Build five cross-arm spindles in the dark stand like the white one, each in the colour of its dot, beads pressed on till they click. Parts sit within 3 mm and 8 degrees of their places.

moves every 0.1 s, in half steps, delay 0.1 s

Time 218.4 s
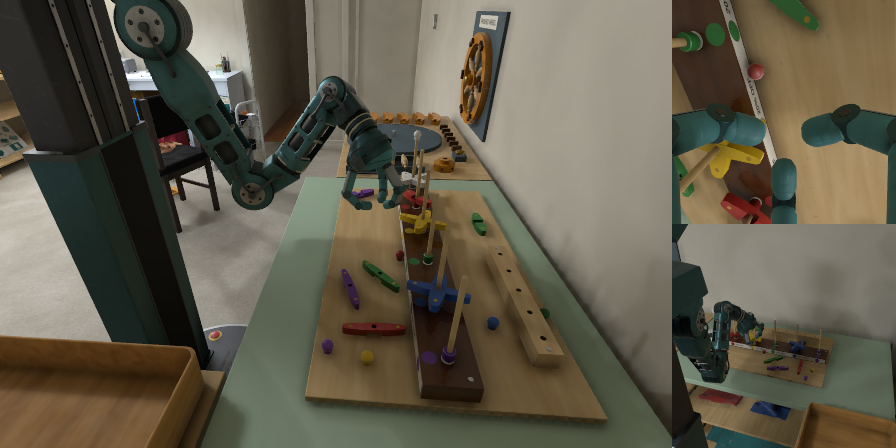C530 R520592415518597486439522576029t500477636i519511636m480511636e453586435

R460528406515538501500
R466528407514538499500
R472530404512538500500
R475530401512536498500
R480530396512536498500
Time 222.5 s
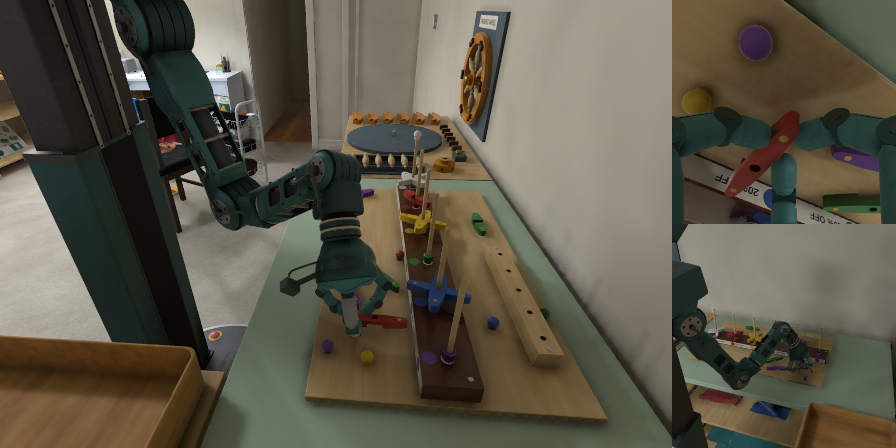C530 R508611358516599499504501600019t500481636i514508636m485509636e451584410

hold
hold
R501472504500498500500i499498499m502498499
R500442510i499498499m502498499
R500420529500494500500i500498499m501498499
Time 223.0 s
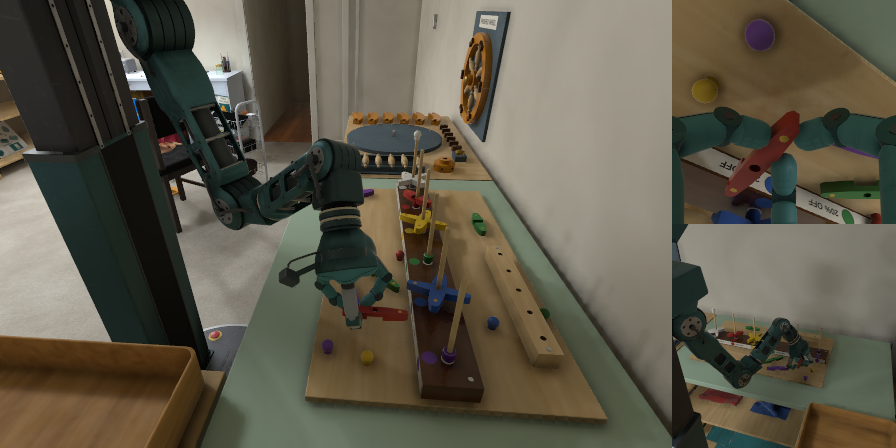C530 R508605358516599499503501600019t500481636i514508636m485509636e452583409

R498420551500488500500i500498499m501498499
R499430576500480498500i500498500m501497499
R499446594497476496500i500498500m501497499
R501460604496474493500i500498500m501497499
R506470609494470489500i500498499m501497499
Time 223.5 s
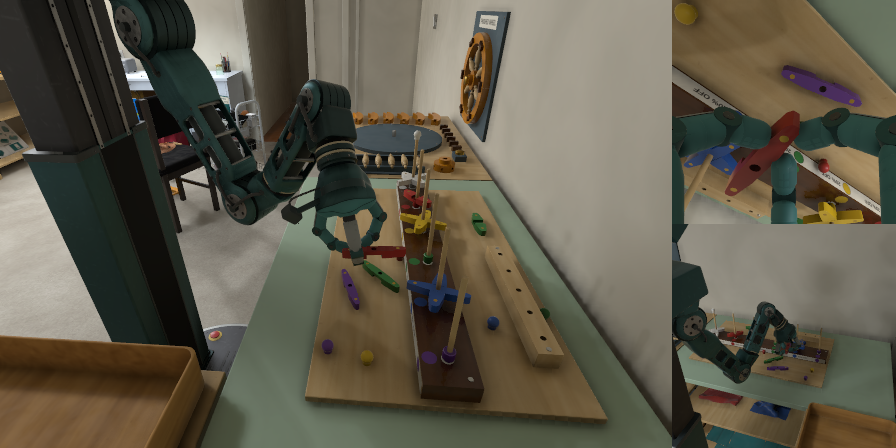C530 R507588376519598499489503599019t500481636i514508636m485509636e457582412

R515474609493468487500i500498499m501497499
R520476606495466487500i500498499m501497498
R527476603498464488500i500498500m501497499
R535474601498464492500i500498500m501497499
R545474599499466494500i500498500m501497499
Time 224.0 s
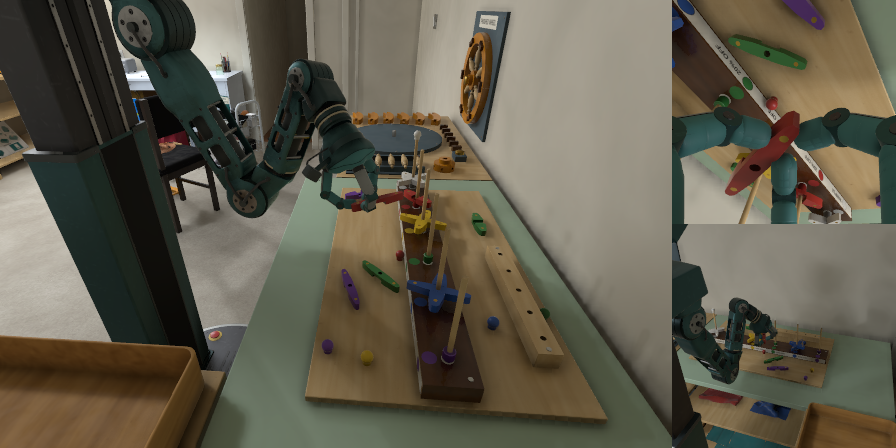C530 R513581403529596501461511591019t500481636i514508636m485509636e455585424

R552476595502468498500i500498499m501497498
R556476593502468502500i500498499m501497498
R561476589501470504500i500498499m501497498
R565476587501472506500i500498500m501497499
R566476584502476510500i500498500m501497499
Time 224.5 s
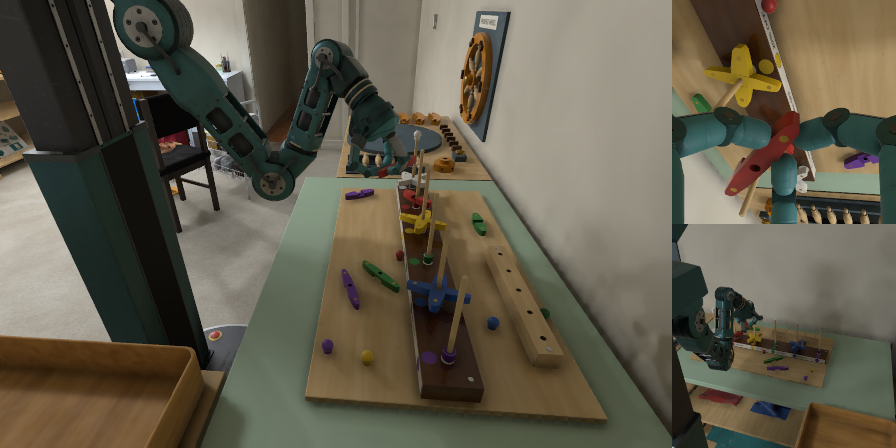C530 R527575428527596509437511577019t500481636i514508636m485509636e466579433

R566478580500478512500i500498500m501497499
R562480573499482513500i500498499m501497499
R551488557499486515500i500498499m501497499
R534496538501490514500i500498499m501497499
R518500519500496508500i500498500m501497499
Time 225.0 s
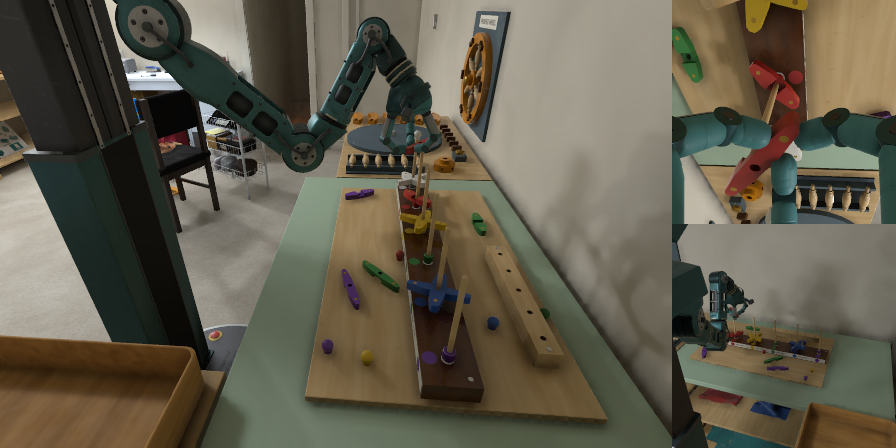C530 R542570446513598512424502565019t500481636i514508636m485509636e480567443

Ri500498500m501497499
Ri500498499m501497498
Ri500498499m501497499
R500500500502500500500i500498499m501497499
R500504500i500498500m501497499
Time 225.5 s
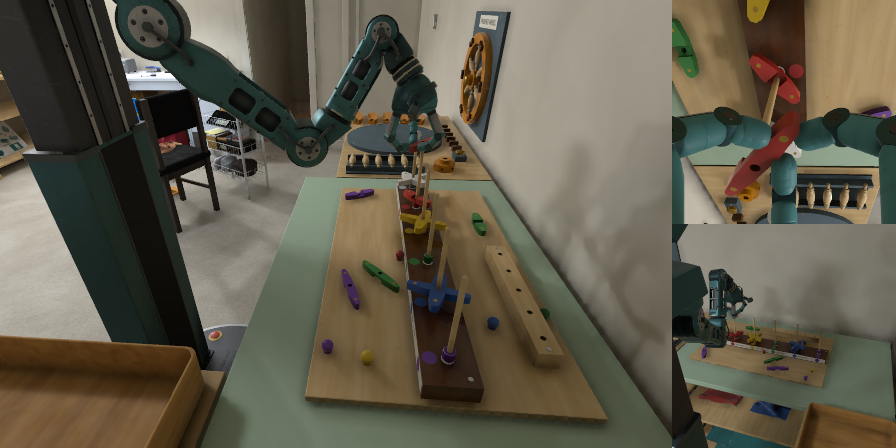C530 R543570448511599512423500564019t500481636i514508636m485509636e483564444

R500510498502500500500i500498500m501497499
R500512498502500500500i500498500m501497499
R500512500502500500500i500498499m501497498
R500512500i500498499m501497499
R500512500i500498499m501497499
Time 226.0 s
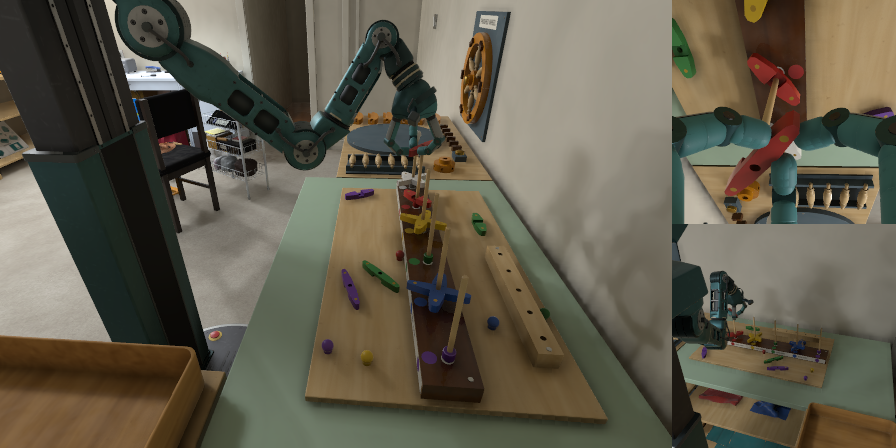C530 R543573448511598514423499564019t500481636i514508636m485509636e481566443

R500512500i500498500m501497499
R500510500i500498499m501497498
Ri500498499m501497498
Ri500498499m501497498
Ri500498500m501497499
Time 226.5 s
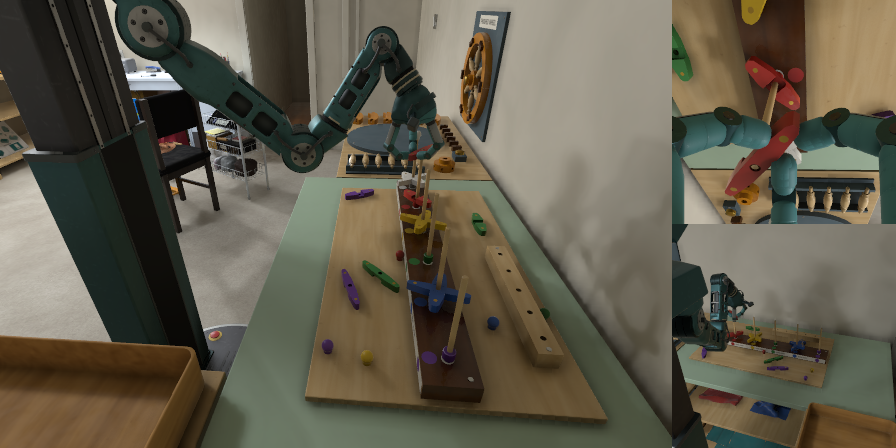C530 R543575448511598514423499564019t500481636i514508636m485509636e480567443

Ri500498500m501497499
R500510500500504500500i500498500m501497499
R498536502501514496500i500498500m501497499
R495554505501522496500i500498499m501497498
R495558507502524498500i500498499m501497499
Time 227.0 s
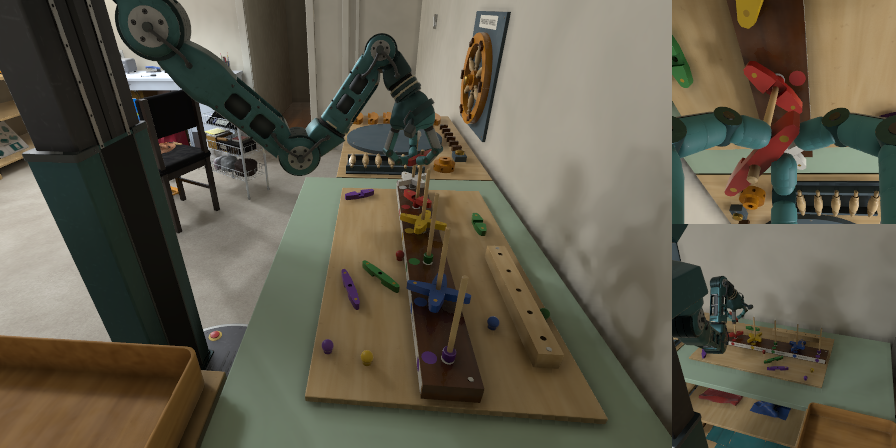C530 R543580448513598514427500569019t500481636i514508636m485509636e478569443

R497548507502520498500i500498499m501497499
R499536504502514500500i500498500m501497499
R498530502500510500500i500498500m501497499
R500534500i500498500m501497499
R500540500i500498499m501497499
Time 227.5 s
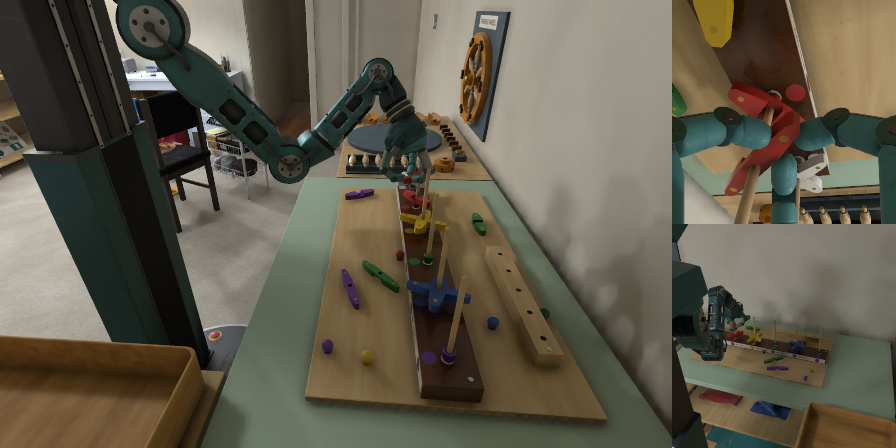C530 R543591449516598512438500579019t500481636i514508636m485509636e472574444

R500542500i500498499m501497499
R500538500i500498499m501497499
R498530500i500498499m501497498
R500518500i500498499m501497498
R500510500i500498500m501497499
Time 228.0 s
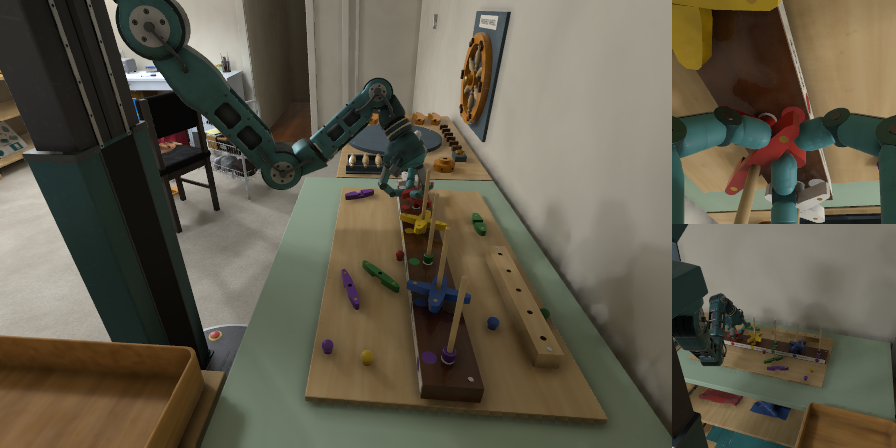C530 R542600449516598512438500579019t500481636i514508636m485509636e468577443

Ri500498500m501497499
Ri500498500m501497499
Ri500498499m501497498
R500500500i500498499m501497498
R500504500i500498499m501497498
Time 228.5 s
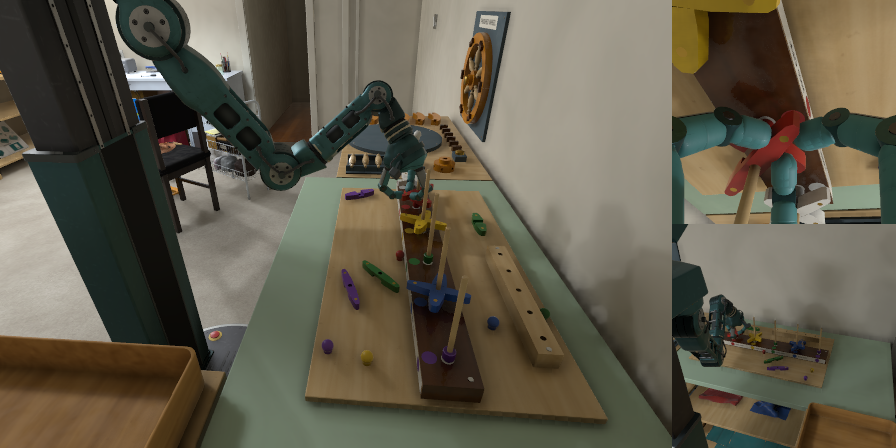C530 R542601449516598512438500578019t500481636i514508636m485509636e467578443

R500508500i500498500m501497499
R500510500i500498500m501497499
R500508500i500498500m501497499
R500506500i500498499m501497499
R500506500i500498499m501497499
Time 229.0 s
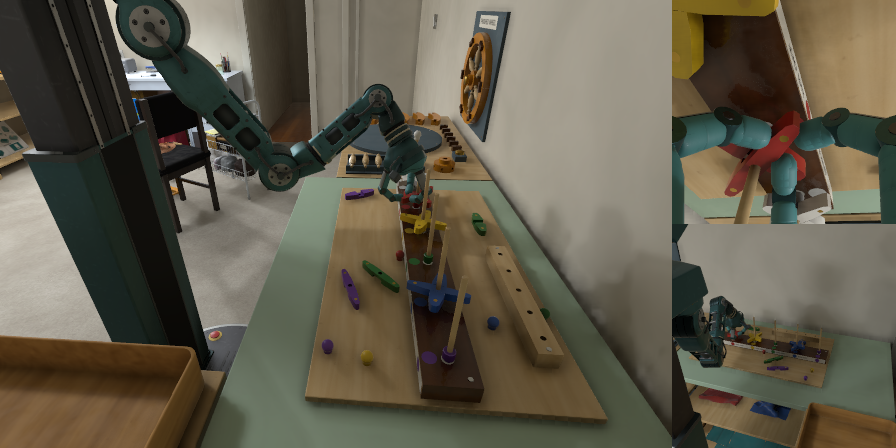C530 R542603449516598512438500578019t500481636i514508636m485509636e466578443

Ri500498499m501497499
R500504500t500501499i500499499m501499499
Rt500501500i500500501m500499500
Rt500499500i501500500m499501500
Rt500498500i502501500m498501500
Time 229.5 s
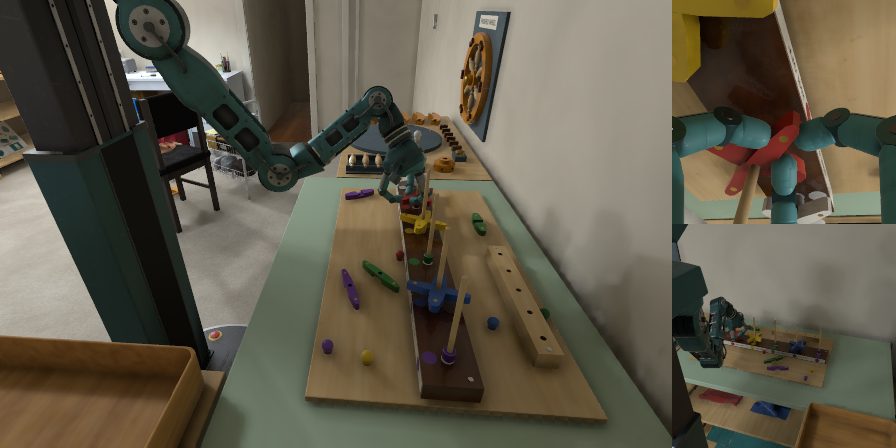C530 R543604449516598512438500578019t500481636i514508636m485509636e466578443

Rt500497500i502501500m497502500
Rt500497500i503502500m497502500
Rm496502501
Ri502501500
Rm497502501
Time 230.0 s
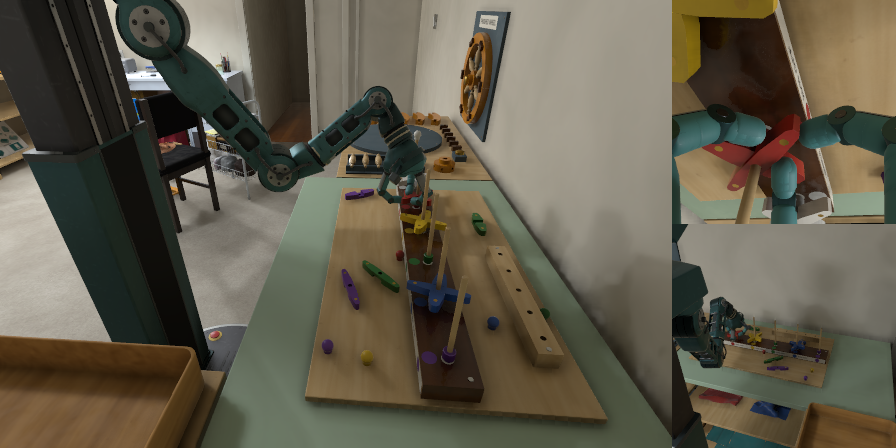C530 R542604449516598512438500578026t500477636i517510636m482511636e466578443

R500500500
R500494500
R500484500
R500480500i502501500
Rm501500500
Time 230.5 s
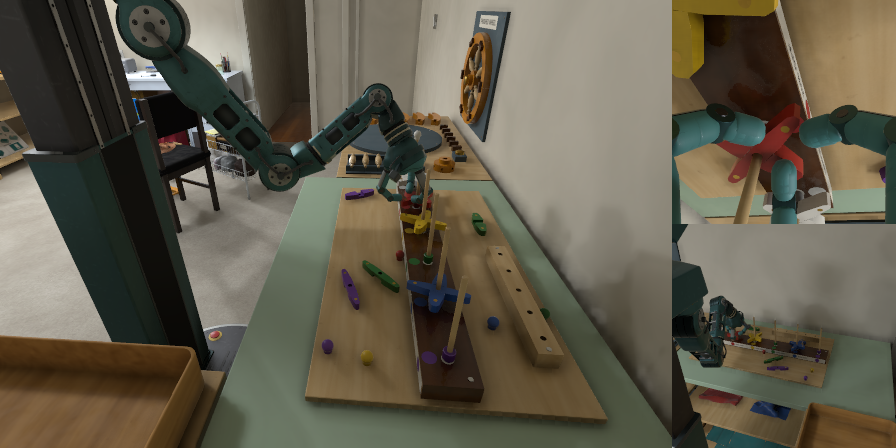C530 R542602449516598512438500579029t500477636i518510636m479512636e466578443

R500496500500498500500
hold
hold
R500486500
R500472500
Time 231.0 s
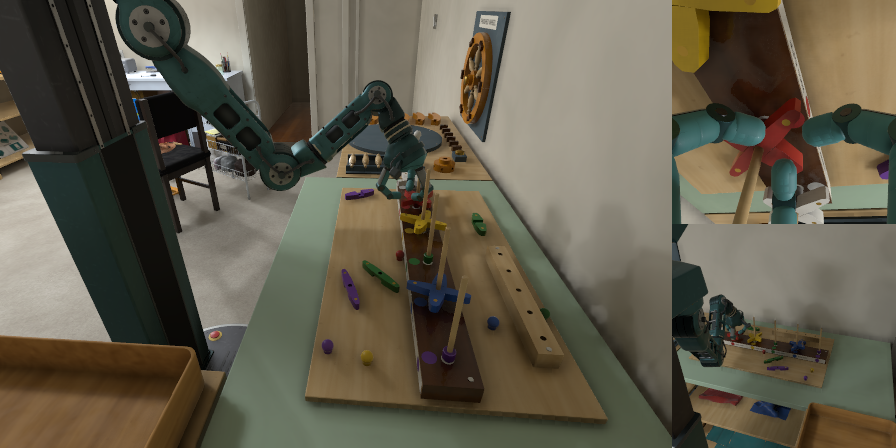C530 R542600449516598512437500578030t500477636i520511636m480512636e467578443

R500464500
R500466500
R500476500
hold
hold
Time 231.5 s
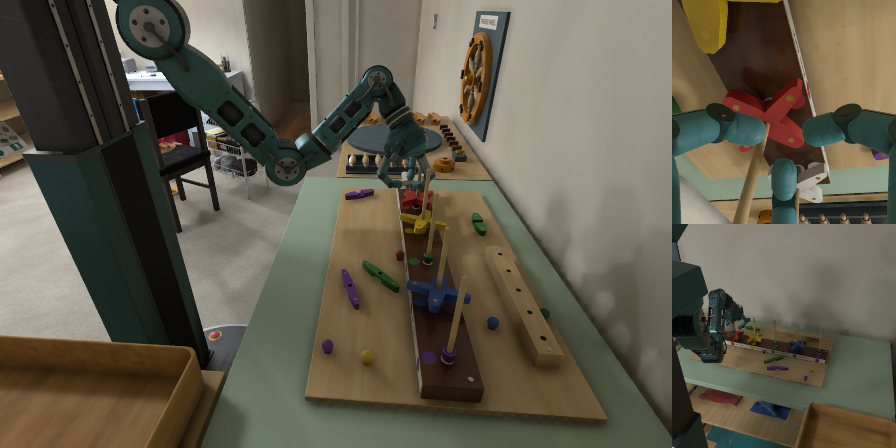C530 R542593449516598512437500578030t500477636i520511636m480512636e470575444

hold
Rt500503502i500500503m500500502
Rt500516507i500500511m500500511
Rt500534508i496498520m504498520
Rt500547501i495497521m505497522
Rt500542493
Rt500526490
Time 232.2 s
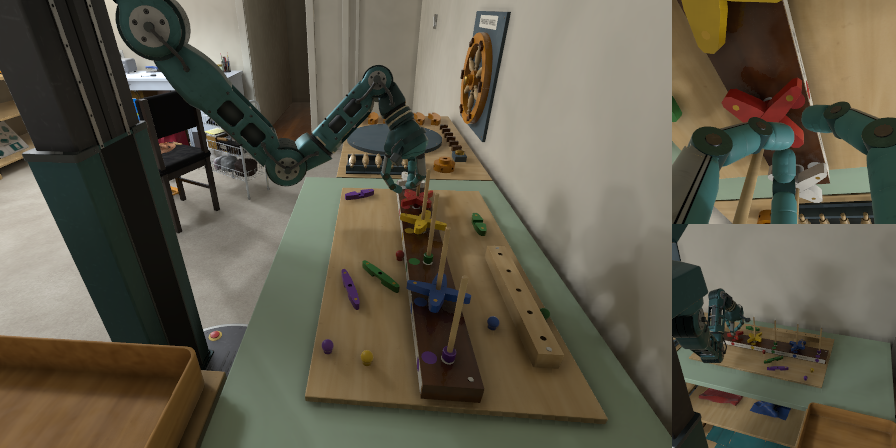C530 R542593449516598512437500578020t500507647i520512656m479512656e470575444

Rt500509494i496497500m505497500
Rt500500499i497498499m503498498
Rt500496503i490494489m505497491
Rt500481511i494497476m503498475
Rt500474513i502501460m497502459
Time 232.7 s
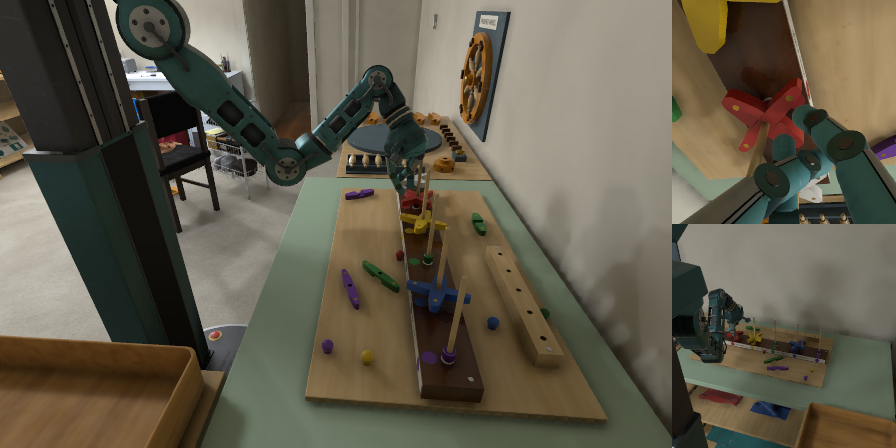C530 R542593449516598512437500578023t500530639i512507659m487507659e470575444

Rt500476511i511506462m493504464
Rt500482510i508504476
Rt500486508i501500483m499501485
Rt500492503i502501495m498501494
Rt500494502
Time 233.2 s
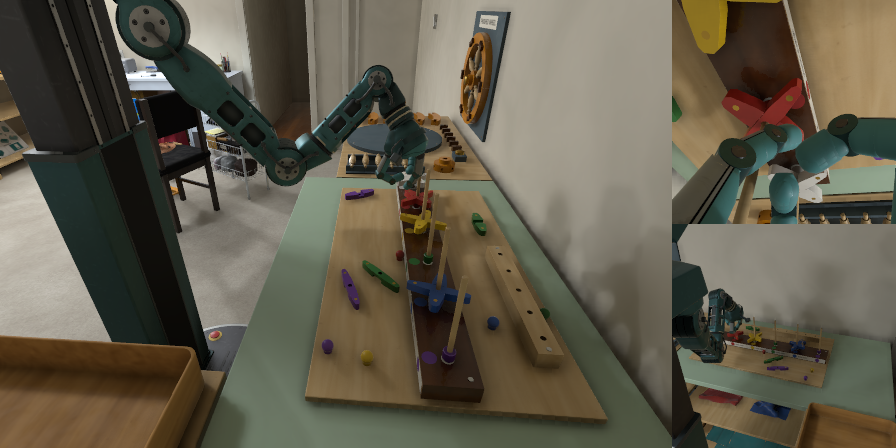C530 R542593449516598512437500578012t500506651i516509616m484509616e470575444

R493498493502504500500
R480492482504510497500
R465494468505518495500
R452506455507528494500
R449516449507534494500
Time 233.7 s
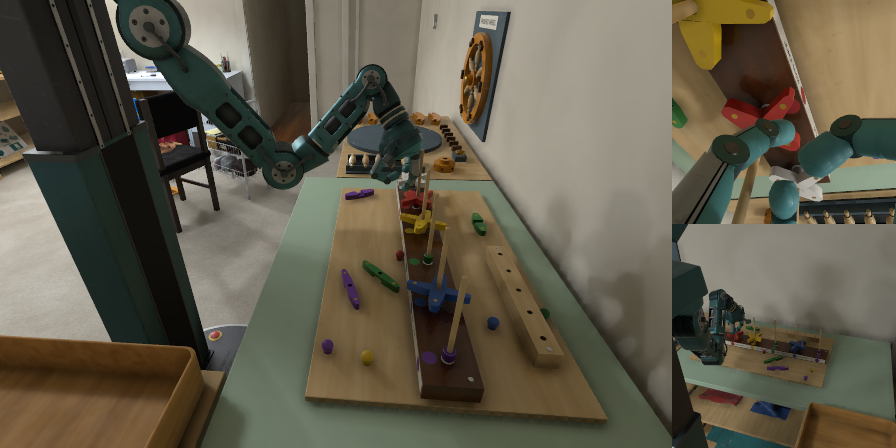C530 R539592446519597513443500582010t500500653i517510613m483510613e468577442

R453520451509536492500
R460518453509536492500
R466518456509534492500
R473516459511534492500
R479516457511534492500
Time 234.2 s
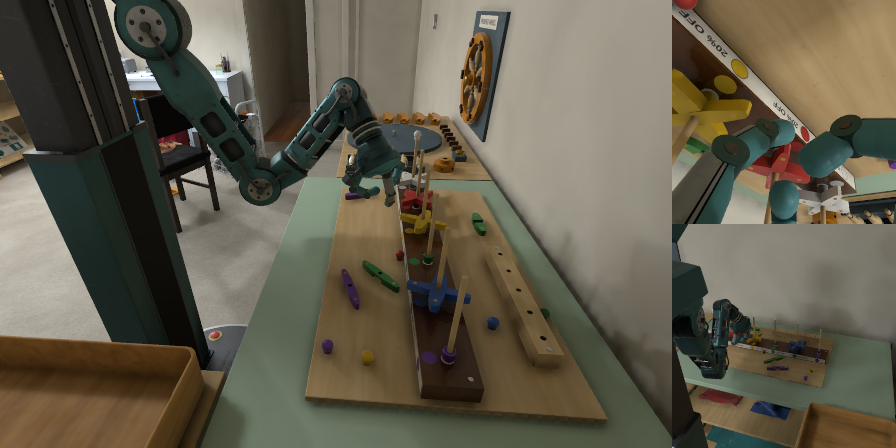C530 R528596433530594513471496596010t500500653i517510613m483510613e456584436

R485514458511536492500
R491516457511536492500
R495516456511534492500
R499516455511534492500
R505516456511534492500
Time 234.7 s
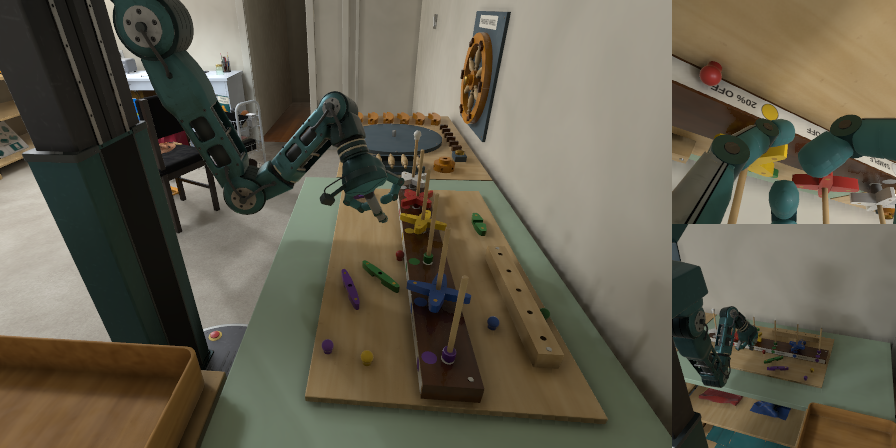C530 R524600422541590512501487599010t500500653i517510613m483510613e449587432

R511516453512534489500
R516518450512534489500
R522518447512534489500
R526518448511530492500
R525516452509526492500
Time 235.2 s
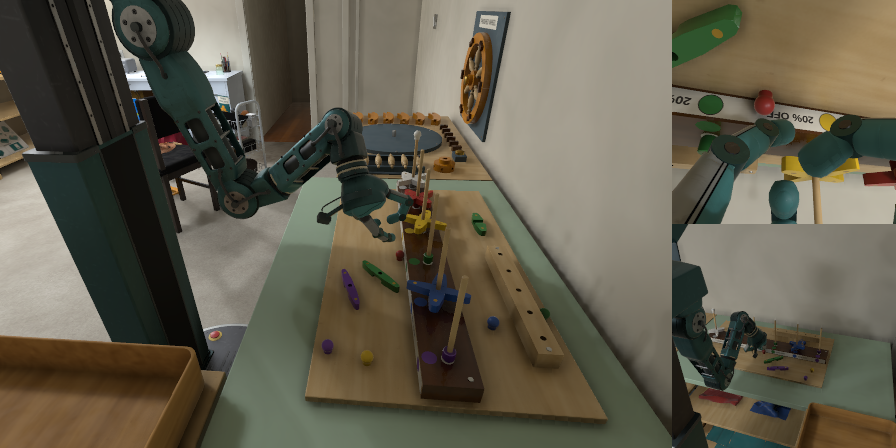C530 R528605409552585507529475592010t500500653i517510613m483510613e448588428

R519510465505518495500
R509506484
hold
R500500500500500500500
R500500500
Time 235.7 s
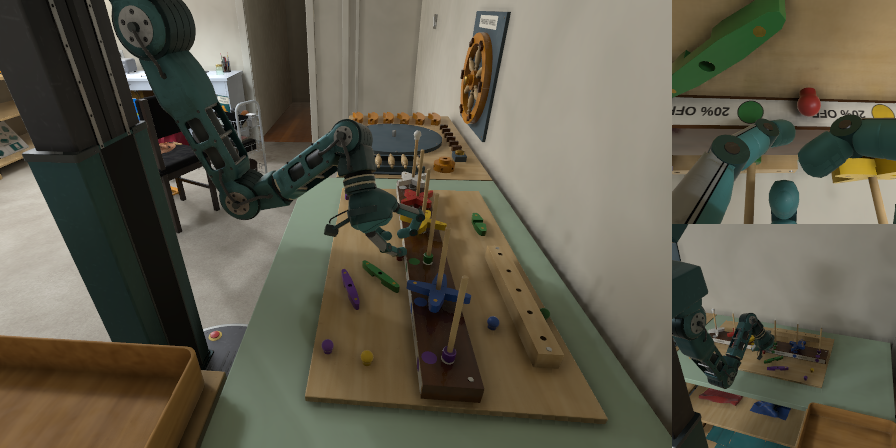C530 R532607402556583503540469586010t500500652i517510613m483510613e450587426

R500506500
R500520500
R500528502
R501530504t500496502
R503530505
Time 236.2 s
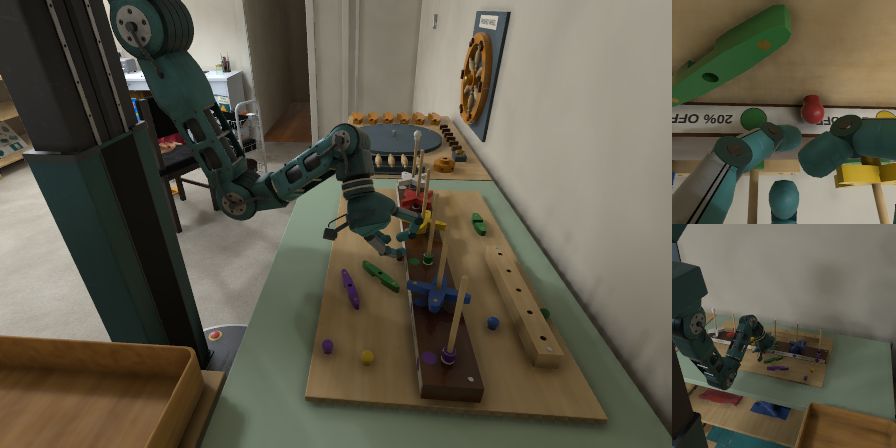C530 R531610402556583503540469586011t500503651i517510613m483510613e449587426

R504514501
R503506505t500499501
R505502513500496500500
R505500524500494500500
R506500531500492500500
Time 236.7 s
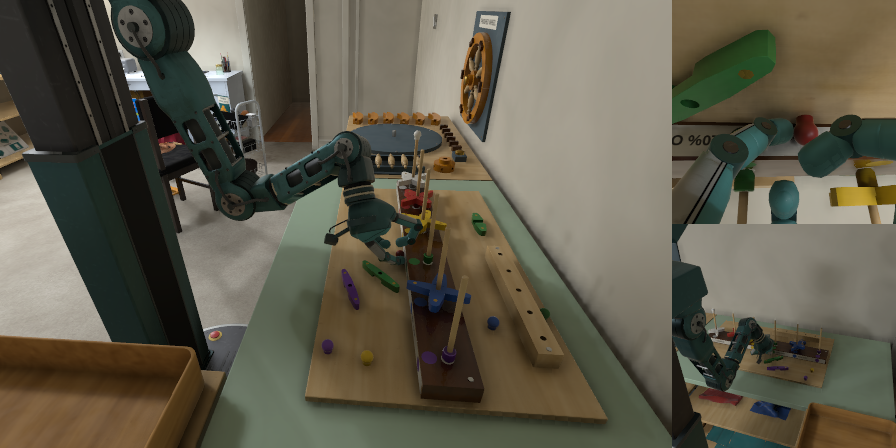C530 R532613404556583504539469587011t500498653i517510613m483510613e448588427

R505500536500490500500t500502499
R506498538500490498500
R508500537500490498500t500503499
R507500535500490500500
R507500533500492500500t500503498
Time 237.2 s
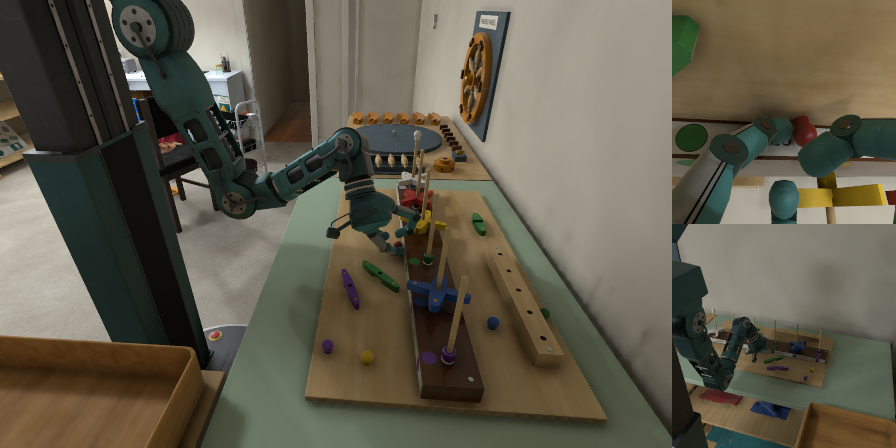C530 R532613413555583508532470590011t500498654i517510613m483510613e447588429

R507500531500492500500t500503498
R507500523t500503498
R504498509
R504486501502498498500
R504464499
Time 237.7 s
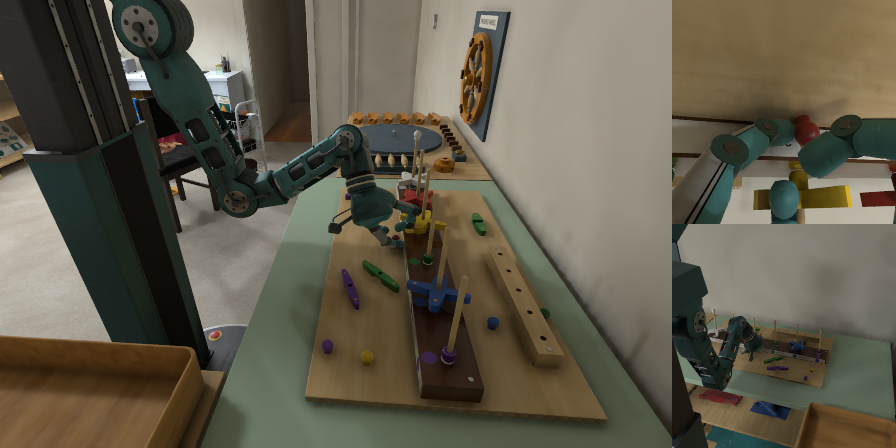C530 R533613418554583511528470591010t500500652i517510613m483510613e447588431

R504458499t500502499
R502474500
hold
R502498498t500499500
hold
